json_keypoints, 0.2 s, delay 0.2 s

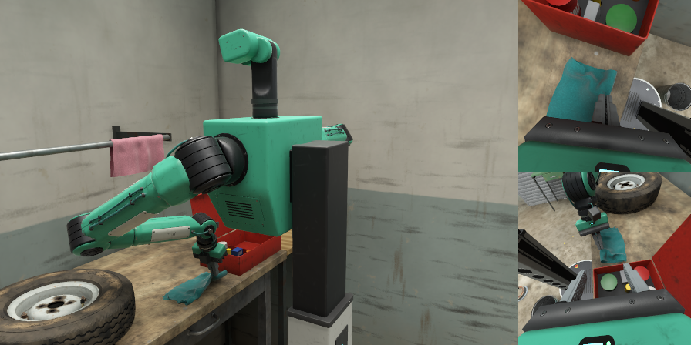R 347 -274 204, 0 79 -62, 100 0 0, 70. L 327 -86 57, 8 -34 -94, -99 -14 -3, 2. Base. Camera -548 971 656, 53 -83 -17, -84 -54 -2
{"right": {"points": [347.4, -369.1, 277.7, 301.9, -274.6, 203.8, 392.3, -274.4, 203.8]}, "left": {"points": [317.1, -45.2, 169.0, 316.1, -87.7, 56.2, 337.6, -84.6, 57.0]}, "base": [0.0, 0.0, 0.000]}

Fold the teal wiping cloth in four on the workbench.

{"right": {"points": [347.5, -369.0, 277.7, 302.0, -274.6, 203.9, 392.4, -274.4, 203.8]}, "left": {"points": [338.7, -37.7, 217.1, 331.8, -77.7, 103.7, 353.3, -75.7, 103.7]}}
